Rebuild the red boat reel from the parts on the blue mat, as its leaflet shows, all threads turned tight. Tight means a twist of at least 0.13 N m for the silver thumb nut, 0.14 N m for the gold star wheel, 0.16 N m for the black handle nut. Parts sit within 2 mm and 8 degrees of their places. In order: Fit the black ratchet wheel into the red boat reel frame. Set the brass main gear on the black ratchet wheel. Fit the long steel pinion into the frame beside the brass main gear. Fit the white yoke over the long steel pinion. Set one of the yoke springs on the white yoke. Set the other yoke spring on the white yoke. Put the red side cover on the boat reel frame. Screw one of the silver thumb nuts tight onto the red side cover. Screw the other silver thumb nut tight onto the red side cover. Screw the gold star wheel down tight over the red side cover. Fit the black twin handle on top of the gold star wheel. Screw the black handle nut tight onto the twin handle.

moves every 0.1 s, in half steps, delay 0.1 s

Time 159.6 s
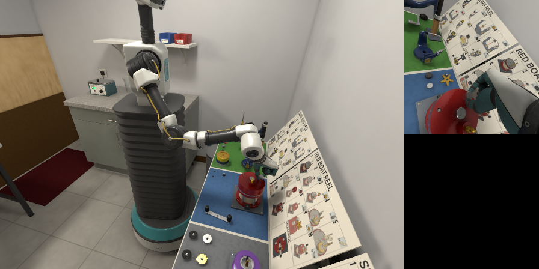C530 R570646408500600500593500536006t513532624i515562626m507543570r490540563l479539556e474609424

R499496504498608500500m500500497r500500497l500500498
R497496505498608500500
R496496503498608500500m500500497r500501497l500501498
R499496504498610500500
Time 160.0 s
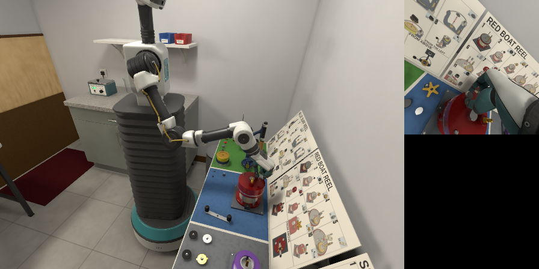C530 R570646408500600501593500463006t514532624i515562626m507544567r491540559l479539553e472617437

R499496504498610500500m500500497
R499496504498608502500m500501498r499501499l500501499
R499496504498608502500
R499496504498606502500
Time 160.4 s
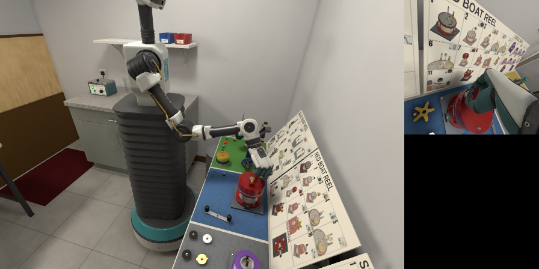C530 R570646408501600501541500409006t514531624i515561626m507544564r490541557l479540552e482614451

R499494504498600502500r500502499l500501499
R499494504500592502500
R499494504500564500500
hold
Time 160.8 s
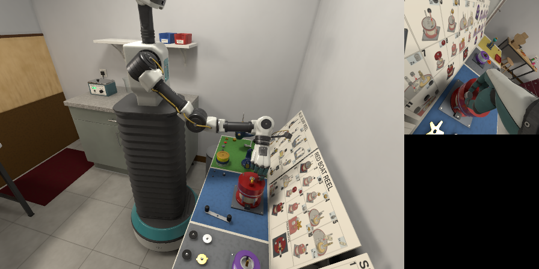C530 R570646408500600500473500404006t514531624i515561626m507545563r490542556l478542551e498600454

R499494504500506502500
hold
hold
hold
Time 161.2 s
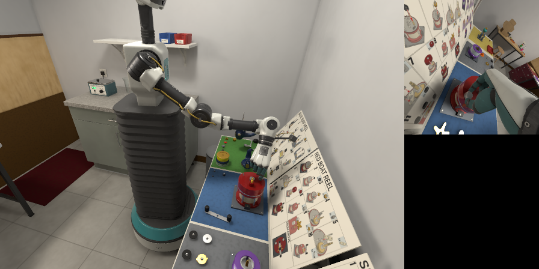C530 R570646408500600500461500408006t514531624i515561626m507545563r490543556l478542551e502596454

R499494504500494500500t503510497i502489497
R499494504500484500500t500502500i500498500
R499496504500454500500t500498500i500502500
R498496502500426500500t500496500i500503499
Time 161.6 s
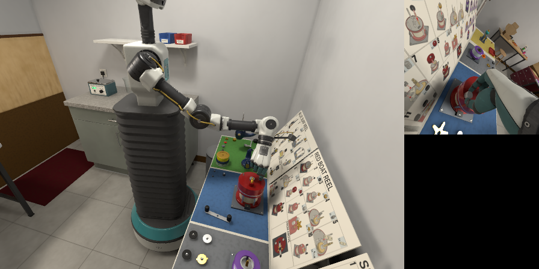C530 R570646408500600500469500405008t514531624i515563626m507545563r490543556l478542551e501598454

R498496500500406498500t500495500i500503499
R498496500500396498500t500497500
R496498501500392500500i500502500m500500501r500500501l500500501
R496496501498388500500m500499505r500500503l500498504
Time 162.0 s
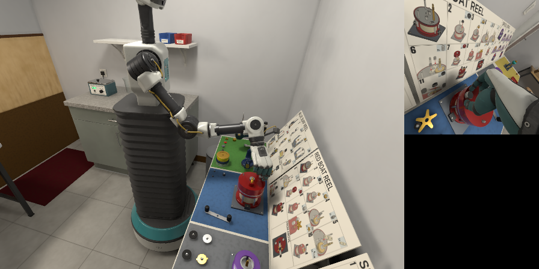C530 R570646408500600500534500406014t514527624i515567626m507545563r490543556l478542551e486611453

R498496500500388500500m499500506r500499503l501497504
R498496502500388500500m499500506r500498507l500499504
R498496502500388500500t501500500i500499500m499501504r500499504l500500502
R498496502500388500500m500500502r500500504l500500502
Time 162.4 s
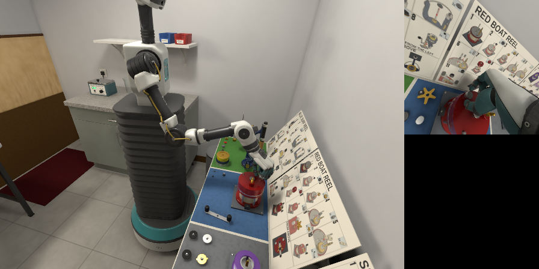C530 R570646408499600499591500458014t514527624i515568626m506544570r490541561l478540555e474617441

R498496500502390500500m500500502r500500502
R500496500502392500500m500500502r500500502l501500502
R500496500502394500500m500500502r500500502
R500496502502396502500m500500502r500500502l500500502
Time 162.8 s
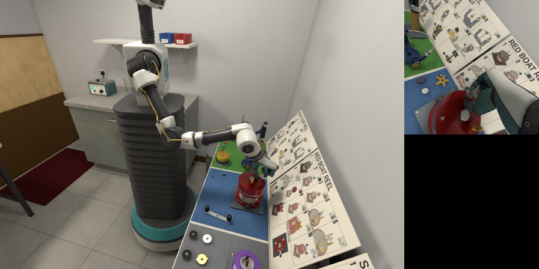C530 R570646408500600499594501533014t515527624i515567626m506544572r490541564l479540557e473611426

R498494502502404502500r500499501
R498494502502422500500m500500502r500499501
R498494502502438500500m500500501l501500501
R496496503500446500500
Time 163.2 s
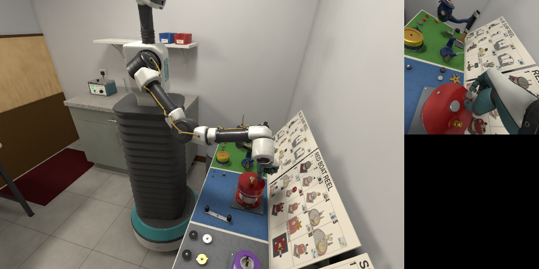C530 R570646408500600500558500582013t515527624i515567626m506544574r490540566l478539559e486599422

R496494503500452500500
R497494505500470500500
R497494505500488500500
hold
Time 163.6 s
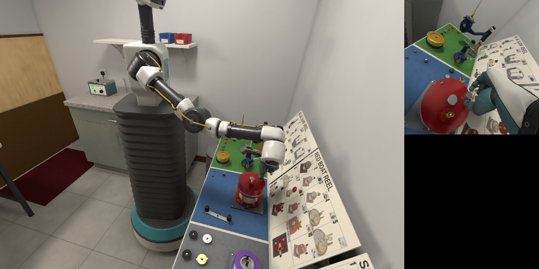C530 R570646408500600500534500594013t515527624i515567626m506544574r490540566l479539559e498587424

hold
hold
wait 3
Rt500505500i500494500
R494496503
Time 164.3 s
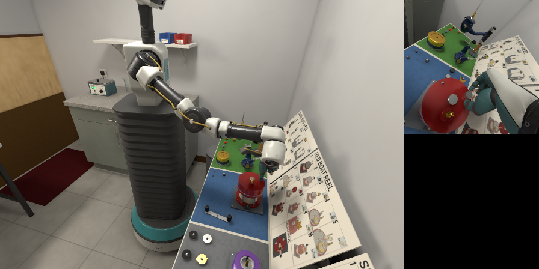C530 R570646408500600500534500594013t515527624i515567626m506544574r490540566l479539559e498587424

R494496503498506500500i500494500
R496496503498514500500t500500499
R496496501500534500500t501505499i501493498m500500499r500500499
R496496501500552500500t501511497i502488496m500500497r500500497l500500497
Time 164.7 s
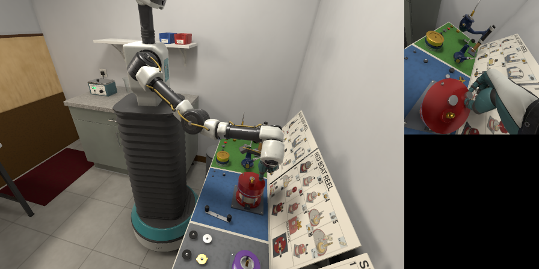C530 R570646408500600499538501593009t515530624i515563626m506544574r490540566l479539559e496590424

R496496501500562500500t502515496i503485495
R496496503500572500500m500500497r500500497
R496496503500588498500t503514496i502484495m500500497r500500497l501500498
R496496503500600498500m500500497r500500497l501501498
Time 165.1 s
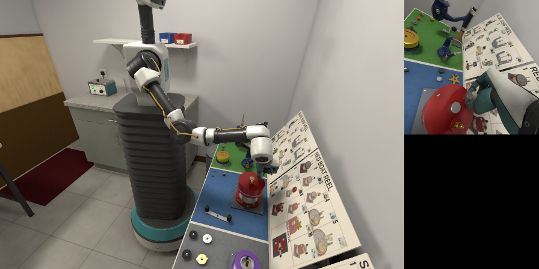C530 R570646408499600500572501570006t514531624i516562626m506544571r490540563l479540557e482602422

R496496503500606498500m500500497r500500497l500501498
R496496503500608500500m500500497r500500497l500500498
R498498502500608500500m500500497l500500498
R498498502498610500500m500500497r500501497l500500498
